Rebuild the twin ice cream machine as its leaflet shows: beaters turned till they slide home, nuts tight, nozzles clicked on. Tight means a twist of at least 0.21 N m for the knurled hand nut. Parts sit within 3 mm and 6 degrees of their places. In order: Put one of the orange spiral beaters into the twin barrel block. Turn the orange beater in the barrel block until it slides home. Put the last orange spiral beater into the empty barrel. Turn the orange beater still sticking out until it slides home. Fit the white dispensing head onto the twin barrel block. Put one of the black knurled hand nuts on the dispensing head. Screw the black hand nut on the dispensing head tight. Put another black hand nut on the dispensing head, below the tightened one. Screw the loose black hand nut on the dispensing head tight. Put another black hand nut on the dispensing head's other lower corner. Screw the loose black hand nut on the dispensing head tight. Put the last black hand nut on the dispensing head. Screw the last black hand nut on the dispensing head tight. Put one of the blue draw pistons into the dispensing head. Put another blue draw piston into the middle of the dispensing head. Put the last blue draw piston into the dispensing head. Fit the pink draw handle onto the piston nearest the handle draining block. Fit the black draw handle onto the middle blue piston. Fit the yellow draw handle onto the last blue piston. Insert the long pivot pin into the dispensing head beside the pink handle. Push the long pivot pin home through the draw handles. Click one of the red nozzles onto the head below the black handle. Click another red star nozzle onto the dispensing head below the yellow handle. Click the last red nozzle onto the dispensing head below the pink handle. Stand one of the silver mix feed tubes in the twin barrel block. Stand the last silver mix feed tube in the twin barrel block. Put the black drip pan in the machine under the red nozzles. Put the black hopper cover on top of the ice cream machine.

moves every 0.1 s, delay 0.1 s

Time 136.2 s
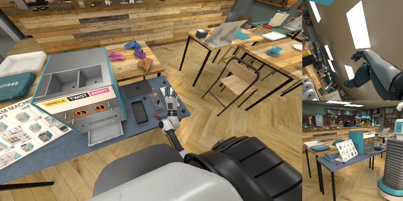C553 R537633373535508593466408520076t515501624i524592626m507592626r490540566l479539559e546632247 E480552

R516508531496521525500
R513507529495521524500
R510505527493521524500
R508505525492521523500
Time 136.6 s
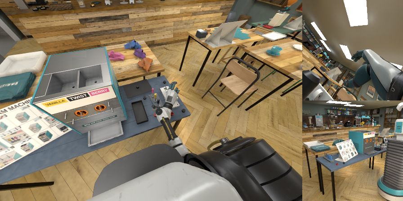C553 R544638385554528579506405530076t515501624i524592626m507592626r490540566l479539559e539631262 E480552

R505504522491521523500
R503504519490520523500
R501502518488519523500
R501502516487518523500
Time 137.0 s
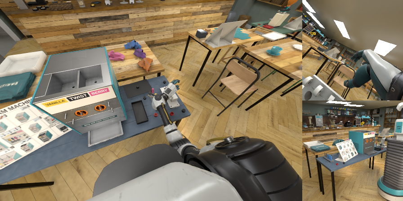C553 R546641392560556558543417535076t515501624i524592626m507592626r490540566l479539559e535627278 E480552

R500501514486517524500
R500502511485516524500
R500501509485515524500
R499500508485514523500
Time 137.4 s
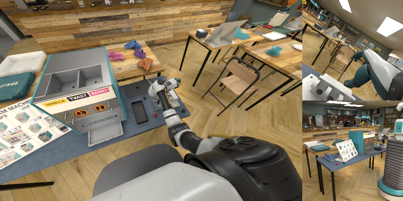C554 R546644396547582531575444536076t515501624i524592626m507592626r490540566l479539559e535619295 E480552

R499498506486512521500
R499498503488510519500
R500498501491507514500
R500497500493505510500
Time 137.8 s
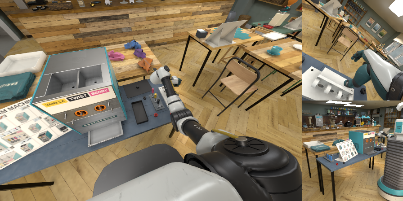C554 R545644397527596511590470531076t515501624i524592626m507592626r490540566l479539559e538610307 E480552

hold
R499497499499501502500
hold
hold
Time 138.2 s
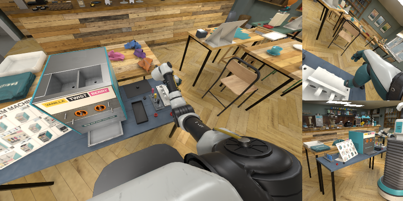C554 R545644397523597507592476530076t515501624i524592626m507592626r490540566l479539559e538608309 E480552

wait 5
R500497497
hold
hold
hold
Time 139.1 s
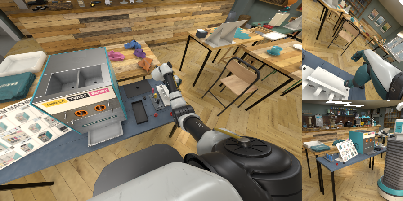C554 R545644397523597507592476530076t515501624i524592626m507592626r490540566l479539559e539608308 E480552

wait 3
R495488501
R489477504
R482463508
R478456510
R479458509
